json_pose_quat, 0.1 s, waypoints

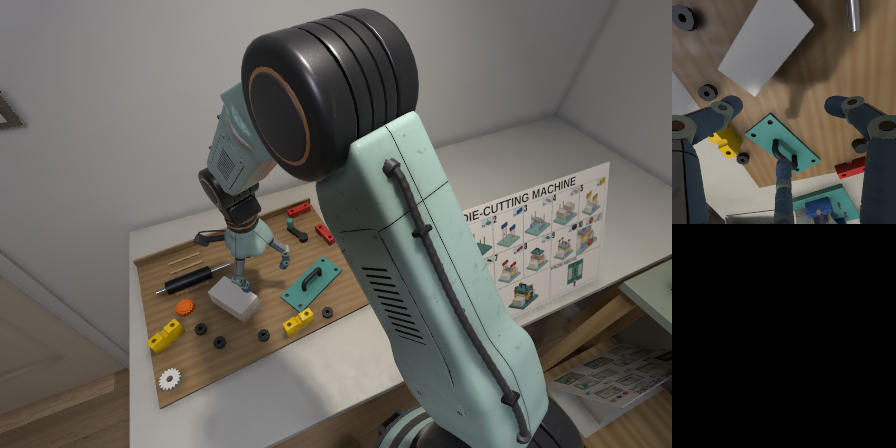R 469 29 109, -2 -2 -100, 50 -86 1, 88, tips 0 -53 147, 45 26 147, -45 26 147. Base. Head -39 48. Camera 34 161 721, 52 -42 -74, -63 -78 0
{"arm": {"position": [0.469, 0.029, 0.109], "rotation": [0.006, 0.966, 0.260, -0.010], "gripper": 0.088, "thumb": [0.000, -0.053, 0.147], "index": [0.045, 0.026, 0.147], "middle": [-0.045, 0.026, 0.147]}, "base": [0.000, 0.000, 0.000], "head": [-0.680, 0.838]}

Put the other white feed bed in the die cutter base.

{"arm": {"position": [0.487, 0.090, 0.097], "rotation": [0.001, 0.984, 0.177, -0.005], "gripper": 0.089, "middle": [-0.046, 0.026, 0.147]}, "base": [0.000, 0.000, 0.001], "head": [-0.678, 0.838]}
